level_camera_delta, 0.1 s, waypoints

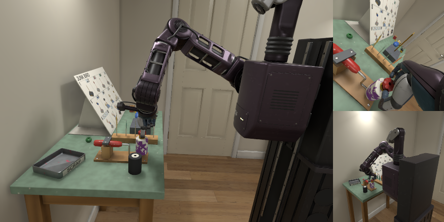R -66 303 648, 0 100 -1, -8 1 100, 22, tips 13 16 91, 13 63 91, 6 37 62, -8 34 55, -18 33 50. Base. Camera 400, 2 30 95, 100 -7 0

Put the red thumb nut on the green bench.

R500500500500499500498t501502500i500497500m500500499l500500500 B500500500
